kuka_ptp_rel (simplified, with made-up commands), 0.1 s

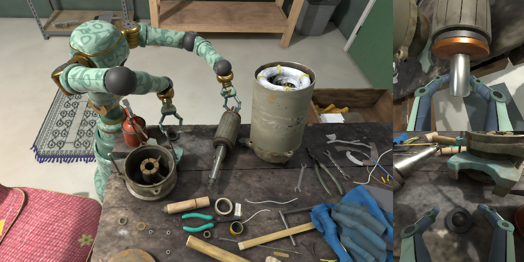R joints 123 9 -128 116 71 -102 -118, 414 -107 941, 56 -66 -50, -76 -64 0, 51, tips 0 -31 96, 0 31 97. L joints 85 37 -75 79 -102 52 -142, 582 92 939, 55 -44 -71, -82 -10 -57, 19, tips 0 17 96, 0 -14 96. Torso joints 314. Camera 736 -623 1668, -25 58 -77, 90 44 4

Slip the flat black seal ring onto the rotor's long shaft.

R: GRIP(51.5)
L: PTP_REL {A1 0.09, A2 -0.29, A3 0.29, A4 -1.64, A5 1.42, A6 0.41, A7 -2.93}
L: GRIP(4.6)
